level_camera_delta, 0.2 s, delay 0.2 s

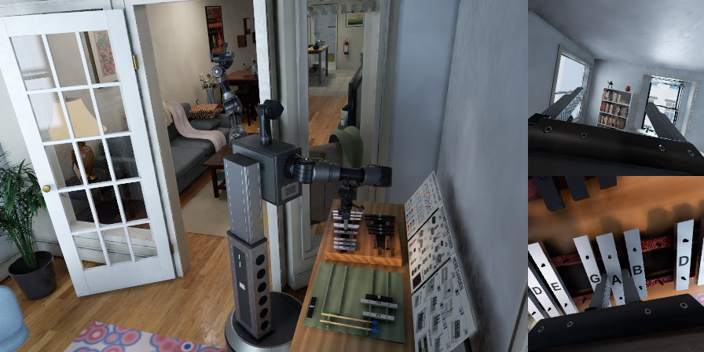R 396 1157 1842, 0 100 0, -24 0 -97, 21. L -265 215 2265, -2 -33 -94, -100 3 1, 110. Base. Camera 1241, -3 40 91, 100 6 0

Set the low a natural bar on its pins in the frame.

R500511499500500501491 L500500500 B500500500
